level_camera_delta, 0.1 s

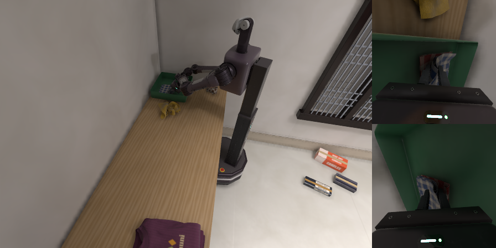R -104 1102 1685, -70 72 4, 71 69 -15, 22. L -133 1102 1542, -68 72 14, -70 -69 15, 20. Base. Camera 1145, 2 70 71, 100 -2 0

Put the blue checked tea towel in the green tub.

R502498500500500500502 L502498499501500501504 B500500500
